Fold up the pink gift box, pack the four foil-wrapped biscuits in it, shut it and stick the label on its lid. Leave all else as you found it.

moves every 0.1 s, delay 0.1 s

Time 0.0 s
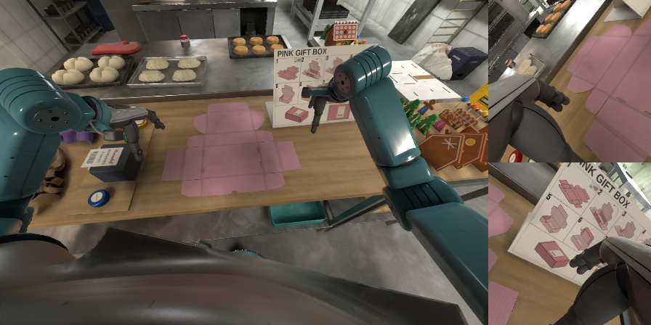C556 R557591353500600500520500598096t515488623i521606624m504606625e586579276 L435587326500600500480500402096t515512623i521394624m504394625e382581266

hold
B500500505
B498499519
B496497537
B495496551
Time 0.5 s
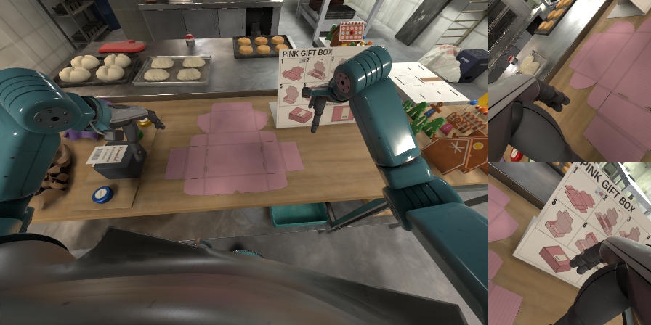C556 R557591353500600500520500598096t515488623i521606624m504606625e587579275 L435587326500600500480500402096t515512623i521394624m504394625e383580268

B495496559
B495496561
B495496557
B496497546
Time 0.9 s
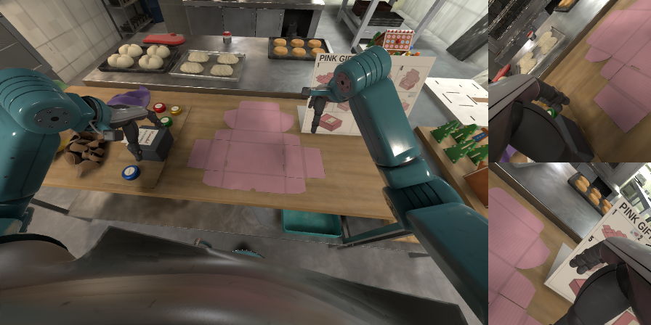C556 R557591353500600500520500598096t515488623i521606624m504606625e587579275 L435587326500600500480500402096t515512623i521394624m504394625e383581269

B497498531
B499499514
hold
hold
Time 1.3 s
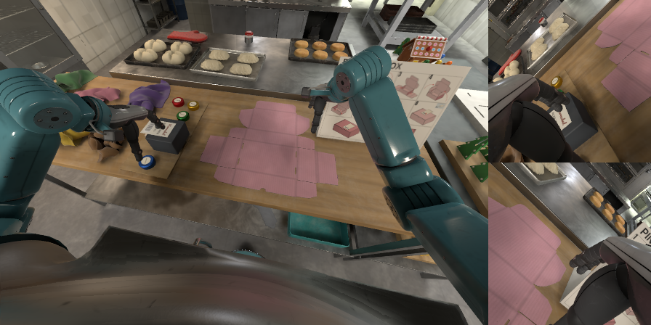C556 R557590353500600500520500598096t515488623i521606624m504606625e586579276 L435587326500600500480500402096t515512623i521394624m504394625e382581266

hold
hold
R506510487504500499500 L510506516
R511521475507500498500 L521513532
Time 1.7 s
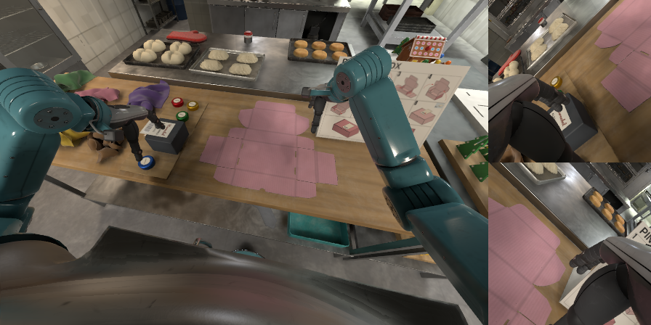C556 R557591353500600501520499598096t515488623i521606624m504606625e586579276 L435587327500600500480500402096t515512623i521394624m504394625e383581266

R514526469509500498500 L529518535502500500500
R514525469509500499500 L531522529505500499500
R513525468509500499500 L533526519509500498500
R513525469509501498500 L535530509511501497500
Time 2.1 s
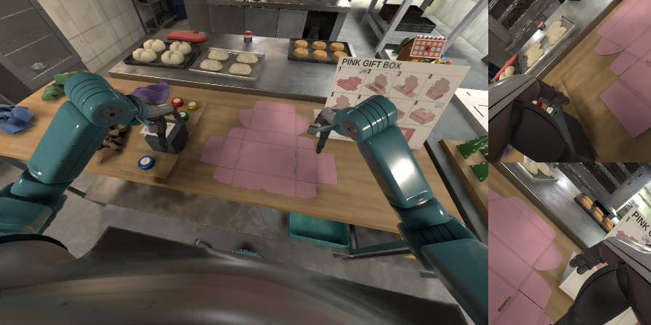C556 R563601340503599514520486597096t515488623i521606624m504606625e595590260 L447596340501600504480504402096t515512623i521394624m504394625e390583276

R513526469508501498500 L537532502513501497500
R513526469508500498500 L537533500514500497500
R513527470508500498500 L536534499514500497500
R512529473508500499500 L533536498513501497500
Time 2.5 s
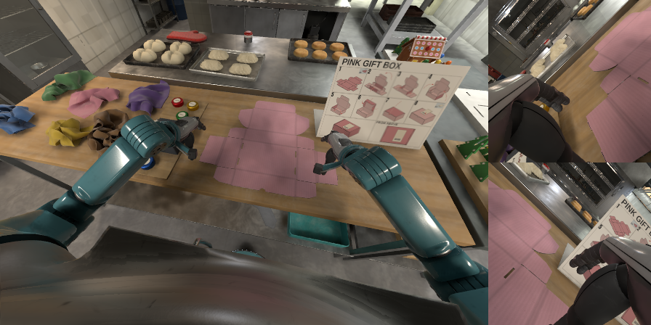C556 R568612327506596527520473594096t515488623i521606624m504606625e602596239 L462609342505598521480522404096t515512623i521394624m504394625e398594271

R508533481506500499500e507501462 L525540499510501498500
R504536489e501502475 L516543499506500499500
R501530496 L507535500
R500521499500500500500 L502522499
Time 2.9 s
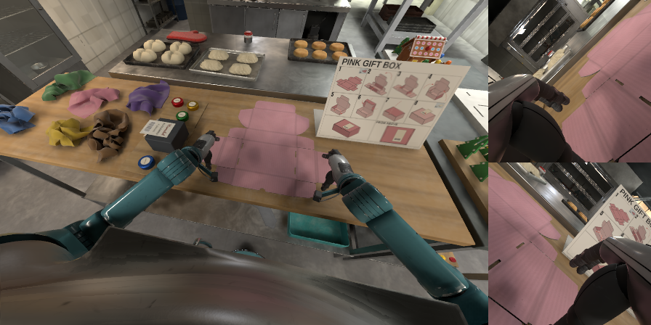C556 R571626321507594533520466592096t515488623i521606624m504606625e605597223 L472626342507594533480533408096t515512623i521394624m504394625e406602261

R500511500 L500510499
L500504500
L500504500500500500500
hold
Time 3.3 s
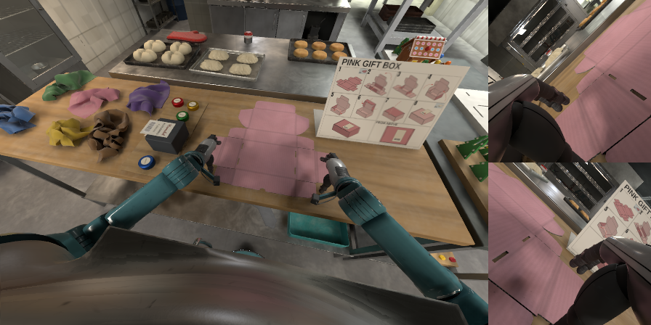C556 R571629321507594533520466592096t515488623i521606624m504606625e604598222 L472629342507594533480534408096t515512623i521394624m504394625e407603259

L499504500
R498504500 L502504500t501501500
R494504501t501499500 L506504499
R492504502501500502500 L509504498500500498500t502501500
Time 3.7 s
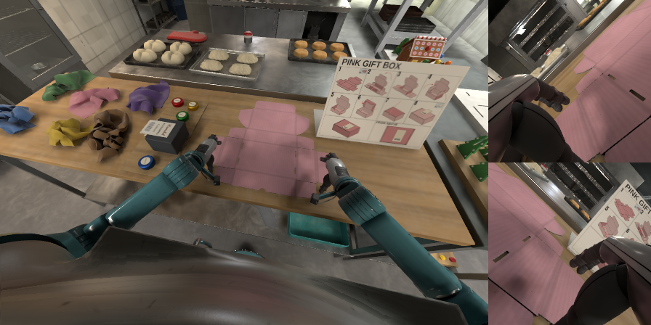C556 R571629321507594533520467592096t513488623i521606624m504606625e604598222 L473629342507594533480533408096t513512623i521394624m504394625e407604259

R493504502502500506500 L508504498500500494500t505501500
R497504501503501510500t506499500 L504504499499500489500t507501500
R501505499504501515500t507500501 L498505500498499484500t508500501
R504505499505501518500t508501501 L495505501497499481500t507499501
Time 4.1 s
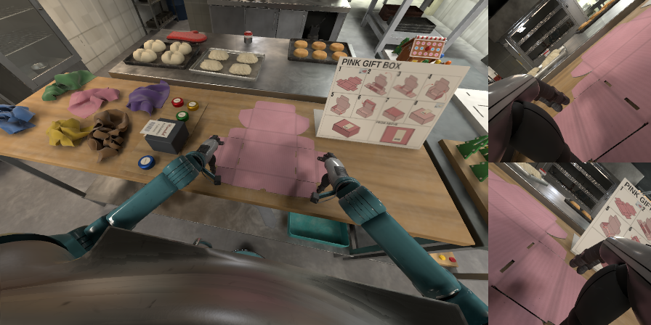C556 R568629321497594535523467591096t511487622i521606624m504606625e604598221 L475629341517594531483533407096t512514622i521394624m504394625e407604258

R505506499505500519500t509501501 L495506501496500480500t508498501
R504505499505500517500t510500501 L496505501497499482500t509498501
R503502499504501514500t510501501 L497502501498499486500t509498501
R501497500503501509500e503497493 L499497500500499490500
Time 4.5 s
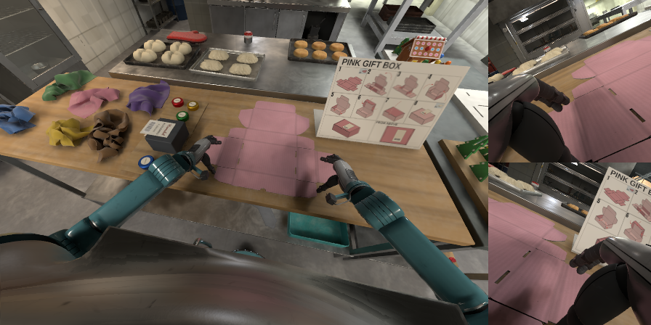C556 R570629321475589539530469590096t513488623i521606624m504606625e608594215 L473629342539589525491531405096t513514622i521394624m504394625e401601256

R498491501502501505500t510500501 L502491500t509498501
R495485501 L505485499t510498501
R492482502 L507482499t510498501
R489481503t511500500 L510480498t511498501
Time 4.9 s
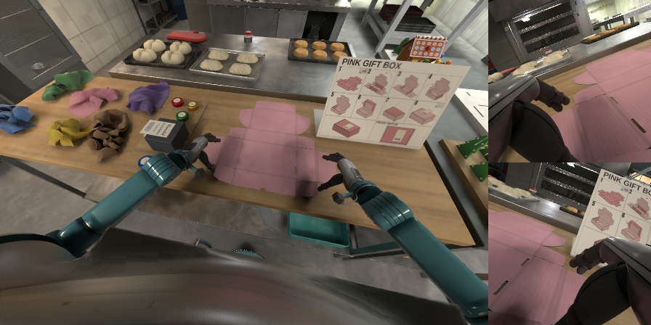C556 R570625321470586541532469590096t513488623i521606624m504606625e610592214 L473624342544586525492531405096t512513623i521394624m504394625e399600255

R485479503 L514479497t512498501
R480480504t513501501 L520480496
R475483505t513501501 L525483495t513497501
R470489506501502502500t513501501 L529488494499499498500e524512508
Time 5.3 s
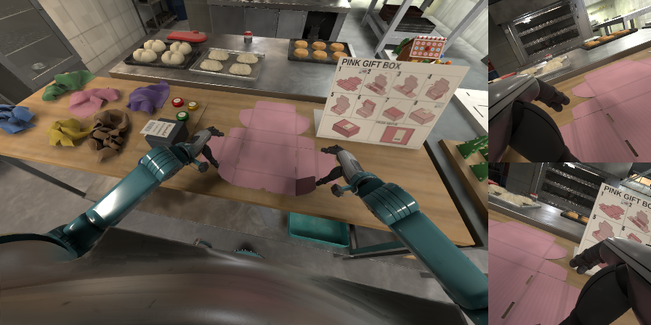C556 R565615322470586541532469590096t514487623i521606624m504606625e610593218 L479615341544586525492532405096t514513623i521394624m504394625e401601258

R466497507501502503500 L533496493499499497500t511497501e529514504
R466506507t505501500 L534505494500498497500e532516498
R468511507502501502500t497500500 L533511494501498497500t498499501
R470515506502500503500t495500500e475515505 L530515494501499497500t496500500
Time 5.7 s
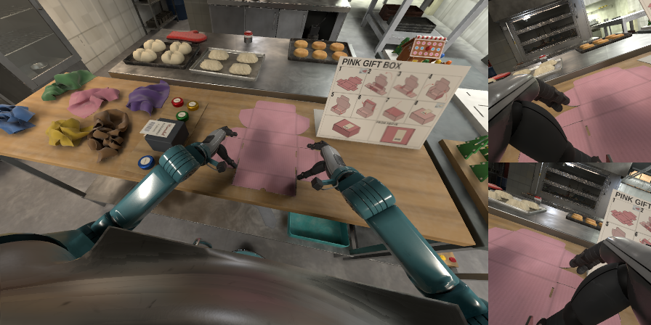C556 R551614325468585541534470589096t527488623i521606624m504606625e601600224 L492614338547585524494530405096t526511624i521394624m504394625e412605261

R475519505501500503500t495500500e478511501 L525519494500500497500t496500500
R481521504501501502500t494500500e481509498 L519521496t496500500
R486521503t494500500 L514521497500500498500t496501500
R491516502501500501500t495500500 L509516498t494501499
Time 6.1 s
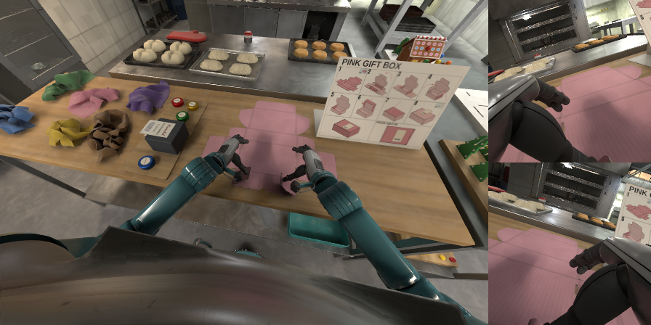C556 R541622327465583542536470589096t520488623i521606624m504606625e592605226 L502622336550583524495530405096t521511624i521394624m504394625e421609257

R496508501t496500500 L504508499t494501499
Rt496500500 Lt495501499
hold
Lt497500500
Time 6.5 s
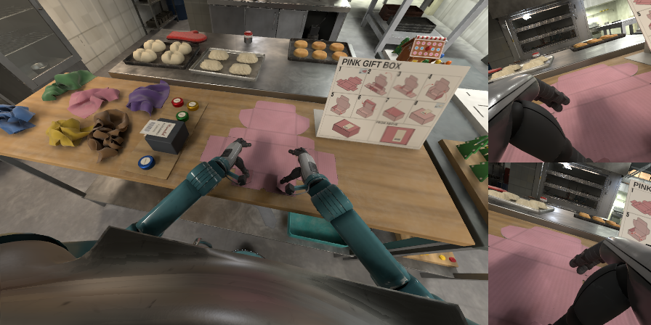C556 R540625327464583543536470588096t516488623i521606624m504606625e589606225 L503625335550583524496530405096t516512623i521394624m504394625e423610255

hold
hold
R501500500
Lt500501500
hold
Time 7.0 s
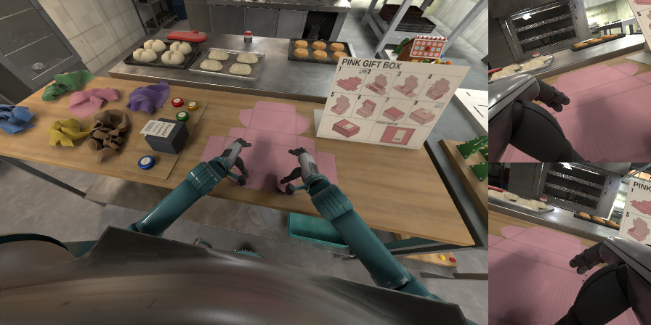C556 R540625327464583543536470588096t515488623i521606624m504606625e589606225 L503625335550583524496530405096t514512623i521394624m504394625e423610255

L500500500t501501500
hold
Lt501500500
R500501501 L500501500t501500500
R499504501t500499500 L501504500
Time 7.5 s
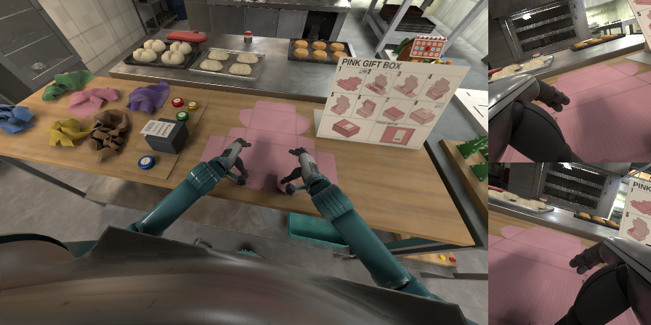C556 R540625327464583543536470588096t515488623i521606624m504606625e589606225 L503625335550583524496530405096t514513623i521394624m504394625e423610255

R498507501 L503507500t501500500
R498507500 L503507499t501499500
hold
hold
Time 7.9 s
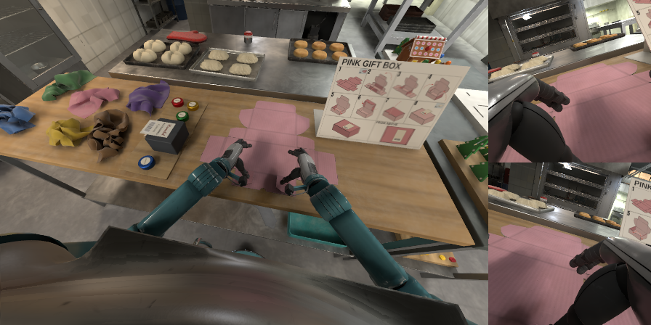C556 R540626328464583543536469588096t514487623i521606624m504606625e588607225 L504626335550583524496530405096t514513623i521394624m504394625e423610255

R499501501 L501502501t502500500
R504483503499500499500 L498488503500500501500
R510463507498499497500 L496473506499500502500
R519460516497499495500t501500500 L493465512499500503500
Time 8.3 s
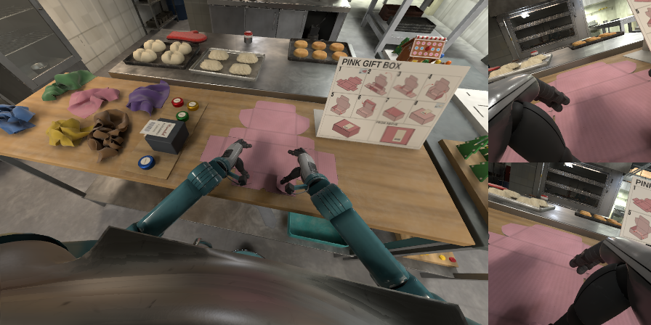C556 R540624328464584542535471589096t515488623i521606624m504606625e589606226 L504625335550584523495529404096t516512623i521394624m504394625e423610256

R525470526497499494500 L491468518500501504500t499500500
R531484534498500493500 L490478526500501505500
R533493538498500492500e514482530 L489487532500500506500e497488533
R534498540498500492500e512481529 L489494535501500506500
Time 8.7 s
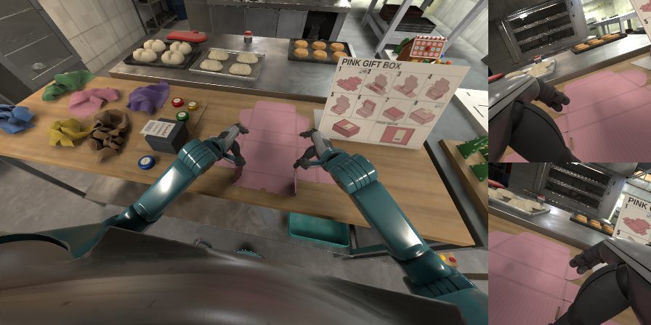C556 R551611338471588538532471590096t515487623i521606624m504606625e596600239 L500612343545586522493528404096t516513623i521394624m504394625e423607267

R534499541499500492500e509482528 L489498537502500506500
R533500540499499492500 L489500537502500505500
R531501538499496492500 L489499536501500505500
R523503532500491492500 L488499536501500506500
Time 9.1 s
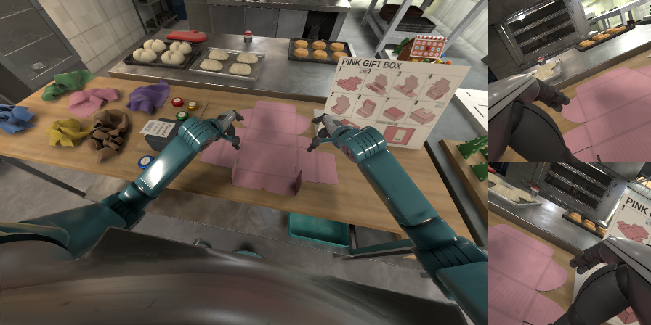C556 R565611354482592535527470592096t516487623i521606624m504606625e600592251 L495611358538590523490529405096t515512623i521394624m504394625e422602279

R515507525502486492500 L488499537501500506500
R509509518502484492500 L489500537502500506500
R505509513502483493500 L489502536503500507500
R502509510502482494500 L490507534503500508500
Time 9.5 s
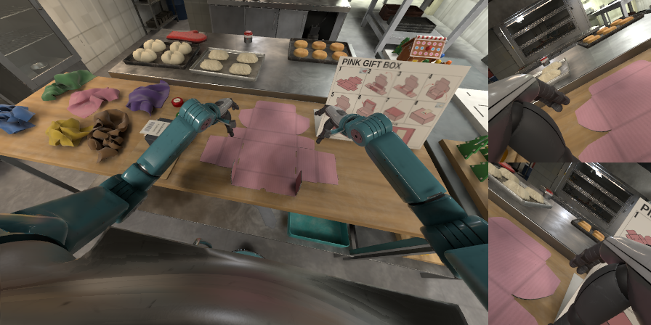C556 R573613366487593533507468594096t516487623i521606624m504606625e603585259 L490611374530592525487529405096t515512623i521394624m504394625e424596289

R501510509502482494500 L490512533503499510500
R502511509502483494500 L491517531504499511500
R502513509502483495500 L492521528505500511500
R501520508502485496500 L494528520504500509500
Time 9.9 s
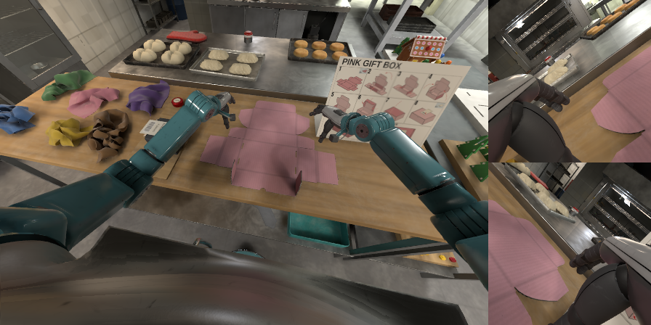C556 R574618370487594532480466592096t516487623i521606624m504606625e605578263 L486615388517594529483532407096t515512623i521394624m504394625e428591296

R500526506502488496500 L496531512503500506500
R500519503501493497500 L498522505502500503500
R500507501
hold
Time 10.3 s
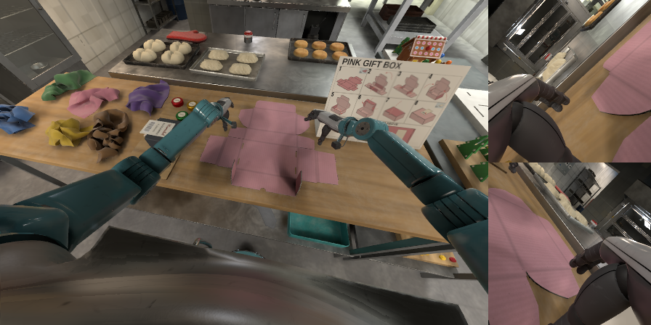C556 R574626372487594532463465586096t516487623i521606624m504606625e601577267 L483626394508594533480534408096t515512623i521394624m504394625e432591297

hold
hold
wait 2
R500501499
hold
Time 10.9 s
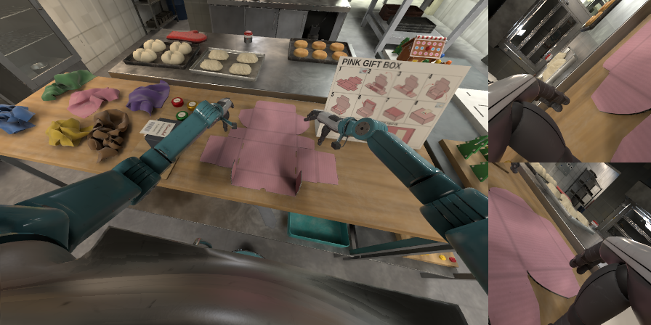C556 R574626372487594532462466586096t516487623i521606624m504606625e601577268 L483626394508594533480534408096t515512623i521394624m504394625e432591297

hold
hold
R499506501 L503506501
R498510502 L505511501
R496509502 L507508500
